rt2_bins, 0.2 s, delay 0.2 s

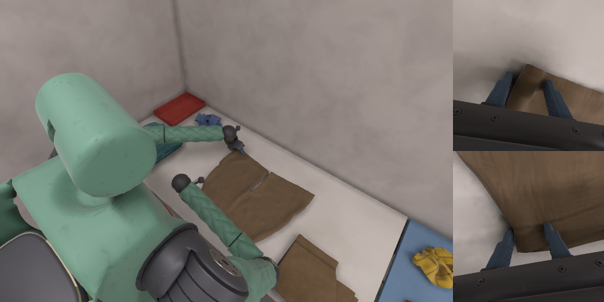R 422 216 17, 24 -8 -97, 0 -100 8, 48. L 846 279 17, 38 -8 -92, 0 -100 9, 51. Base. Camera 17 -349 1124, 51 45 -73, 66 -75 0

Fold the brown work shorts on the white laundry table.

0 128 126 128 127 128 128 167 128 127 128 128 128 128 179 128 128 128
